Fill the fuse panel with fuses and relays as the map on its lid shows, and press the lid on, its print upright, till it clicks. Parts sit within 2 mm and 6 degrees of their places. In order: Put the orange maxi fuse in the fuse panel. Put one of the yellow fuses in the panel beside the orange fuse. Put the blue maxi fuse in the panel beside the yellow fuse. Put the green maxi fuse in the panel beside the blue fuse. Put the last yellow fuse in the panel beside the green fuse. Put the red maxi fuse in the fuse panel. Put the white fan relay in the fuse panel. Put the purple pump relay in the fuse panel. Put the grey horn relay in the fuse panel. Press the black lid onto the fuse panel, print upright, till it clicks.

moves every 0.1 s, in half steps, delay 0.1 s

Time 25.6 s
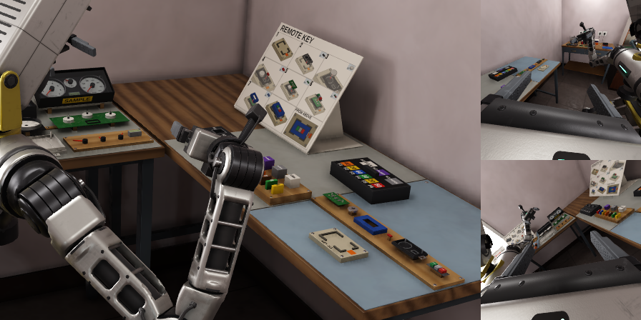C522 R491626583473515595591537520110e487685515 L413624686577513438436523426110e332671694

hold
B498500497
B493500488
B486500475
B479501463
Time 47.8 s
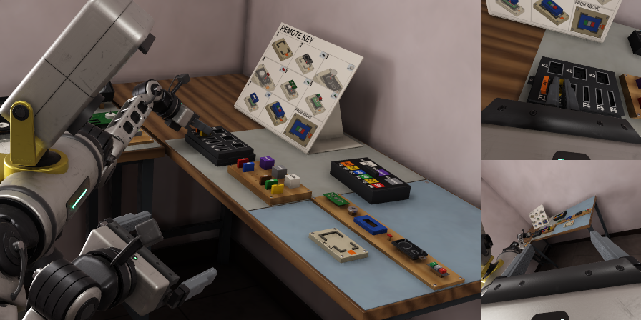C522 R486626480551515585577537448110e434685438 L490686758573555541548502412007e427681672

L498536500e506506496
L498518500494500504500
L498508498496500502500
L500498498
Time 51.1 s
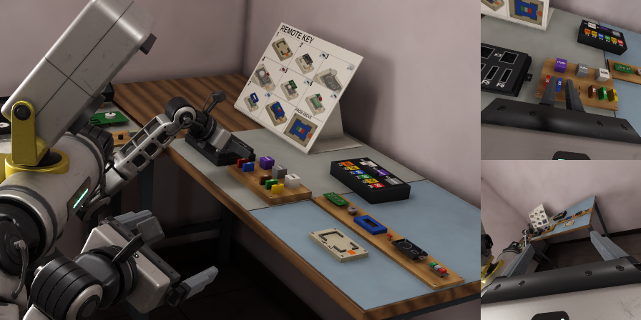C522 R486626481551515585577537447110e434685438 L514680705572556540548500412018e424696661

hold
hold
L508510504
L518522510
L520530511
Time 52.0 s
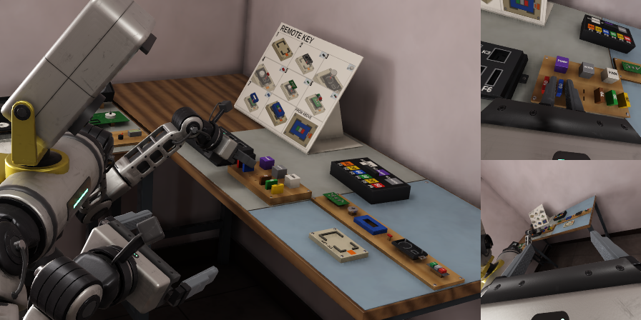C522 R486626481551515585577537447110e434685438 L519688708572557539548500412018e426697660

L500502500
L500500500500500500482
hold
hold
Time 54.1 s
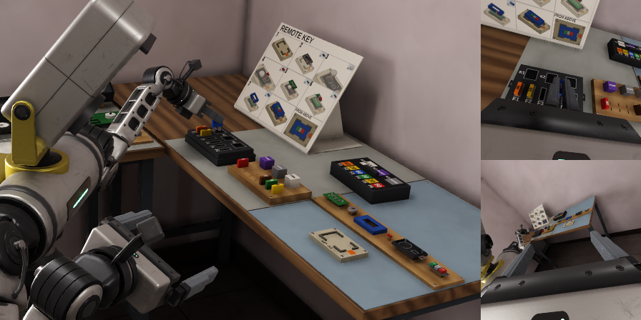C522 R486626481551515585577537448110e434685438 L496673748573556539547500412007e428681673

L485528526
L494524512
L498516504
hold
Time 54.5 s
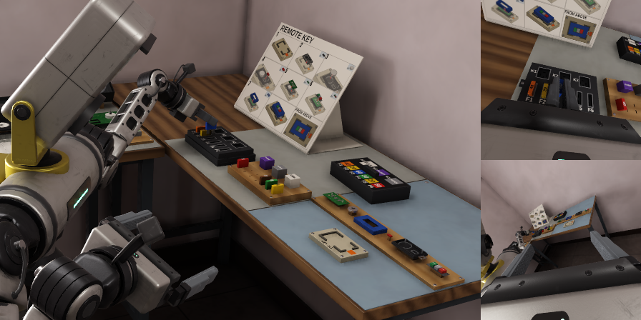C522 R486626481551515585577537448110e434685438 L494678752572556540548500412007e428682672

hold
hold
L502510498
L502520498
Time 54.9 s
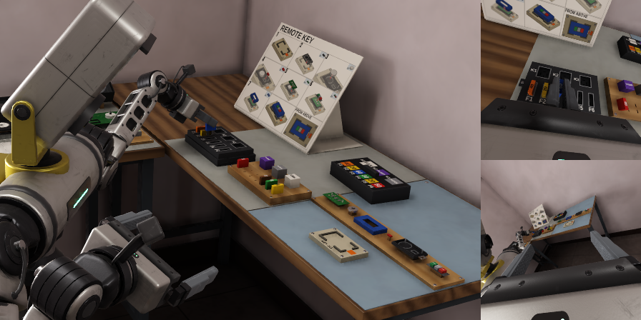C522 R486626481551515585577537447110e434685438 L494679751572557540548500412007e428682672

L500526500
L498526500e504512492
L498524500e506512492
L500524498
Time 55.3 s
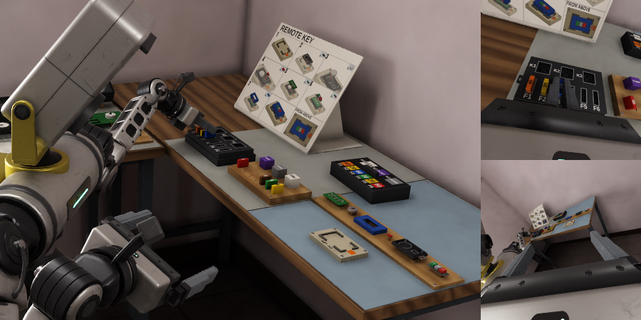C522 R486626481551515585577537448110e434685438 L494684751573556540548500412007e428685670

L500532498498500504500
L500538500496500506500
L500548500
L500554500492500506500
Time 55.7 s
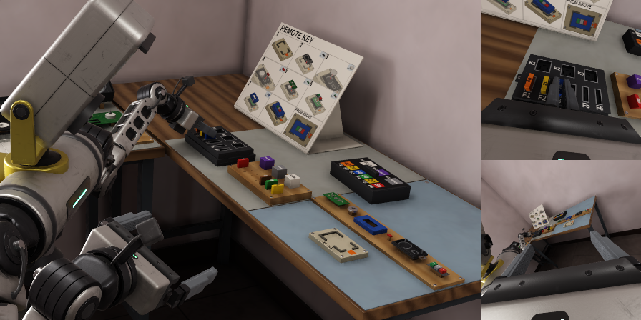C522 R486626481551515585577537448110e434685438 L494686751572556541548501412007e428686669

L500552500
L500550500
L498536500494500506500
L500518500494500504500
L500508500496500502500
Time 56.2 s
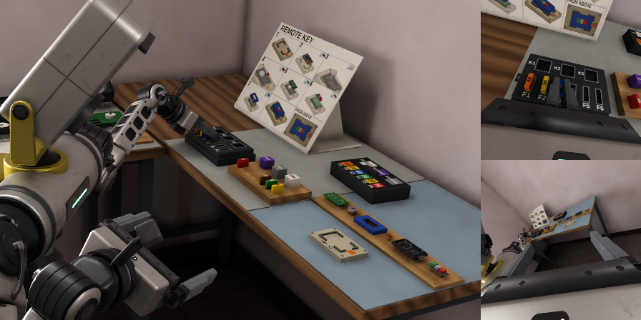C522 R486626481551515585577537448110e434685438 L494686751572556540548501412007e428686670

L500498498
L500496498
hold
hold
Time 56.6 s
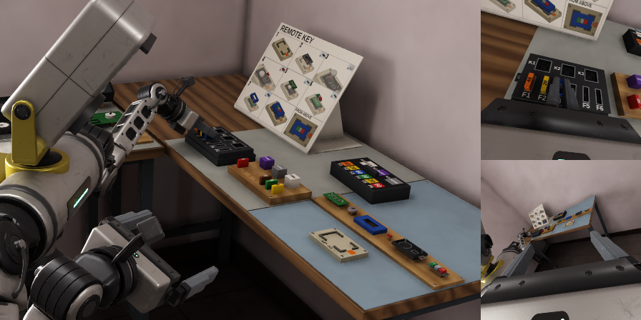C522 R486626481551515585577537447110e434685438 L494686752572557540548500412007e428685670

L500496498500500500511
hold
hold
L498502500498500500500
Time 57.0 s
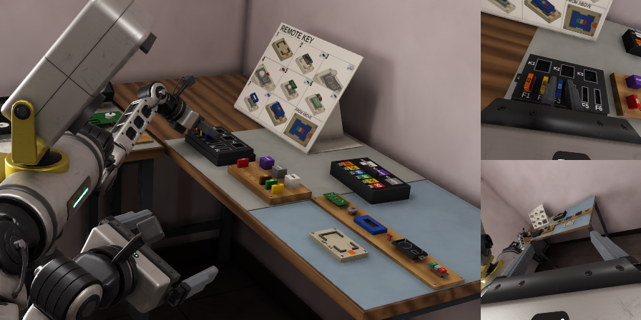C522 R486625481551515585577537447110e434685438 L494685751572556540548501412018e428685670

L500494500
L500480500
L504466492
L511460478
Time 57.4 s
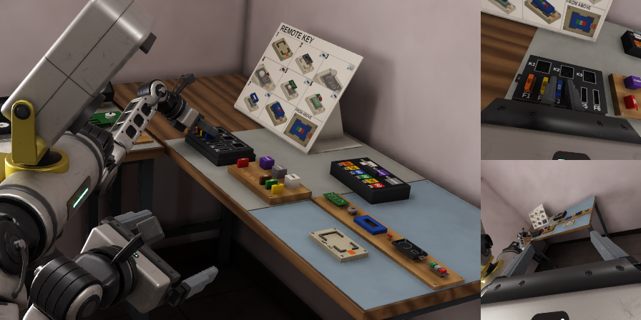C522 R486626481551515585577537447110e434685438 L494682751572557539548500412018e428684671

L519466458
L530484437
L540498419e499534476
L544500409e501536474
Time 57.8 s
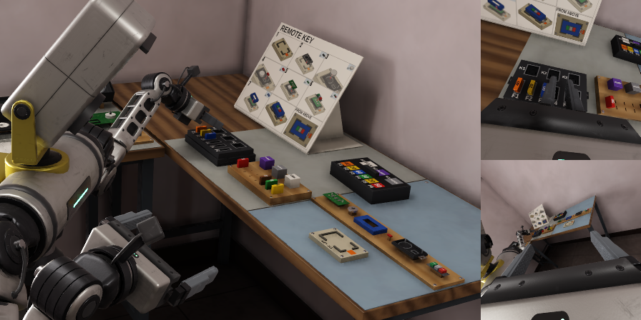C522 R486626481551515585577537447110e434685438 L499677740572557540548500412018e427688668

L545500403e499530478
L545502403e500524482
L547500405e504518484
L547500405
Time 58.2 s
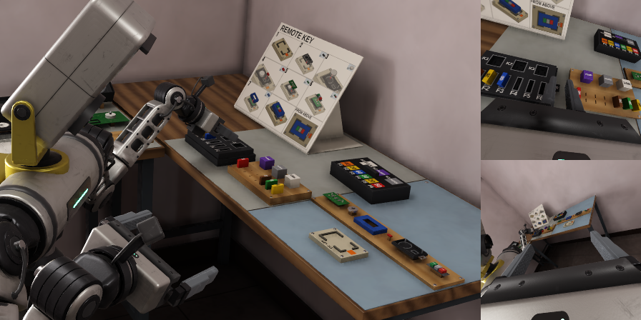C522 R486626481551515585577537447110e434685438 L509677719572557540548500412018e427694663

L547502403500502502500
L547502405
L542504409
L540508413498500500500
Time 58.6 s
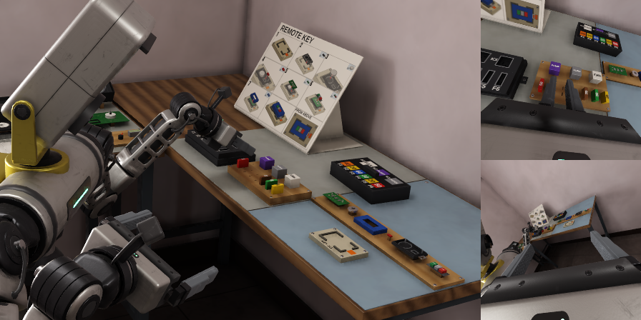C522 R486626481551515585577537447110e434685438 L519677698572557539548501412018e430695662

L536510425
L528512441
L519512460
L513508476
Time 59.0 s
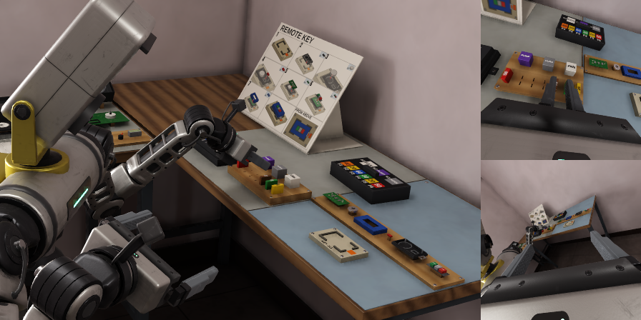C522 R486626481551515585577537447110e434685438 L527680683572557539548500412018e433696662

L506504490
hold
L500500500
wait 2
L508512504
